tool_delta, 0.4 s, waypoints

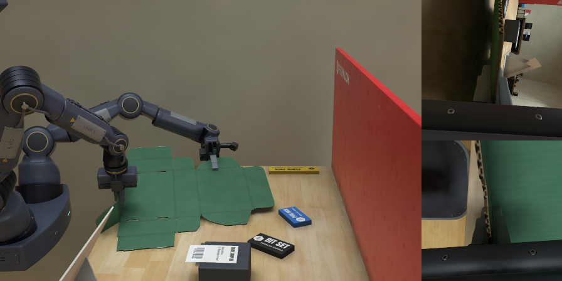R -296 609 1389, -3 97 25, 100 1 8, 3. L -7 578 1576, 9 25 -96, 0 -97 -25, 2. Base. Camera 649, -1 29 96, 100 4 0

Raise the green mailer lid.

R500501503499505501498 L500522501503499520498 B500500500
